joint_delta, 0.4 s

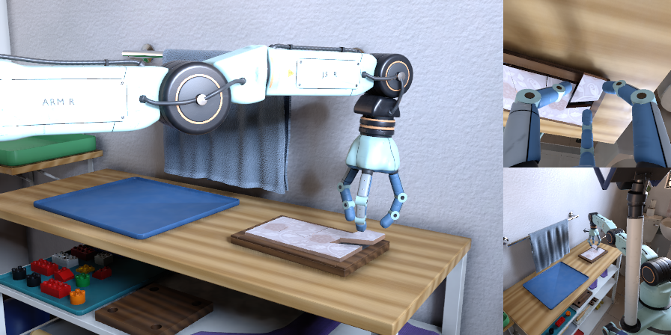R joints 5 72 10 0 93 78, 659 -67 56, -9 -1 -100, 11 -99 0, 54, tips 0 -35 146, 30 17 147, -30 18 146. Torso joints 179. Base. Camera -7 -793 369, 50 84 -22, 86 -51 1

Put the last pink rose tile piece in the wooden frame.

R501491516503494500499t500500500i500500500m500499500
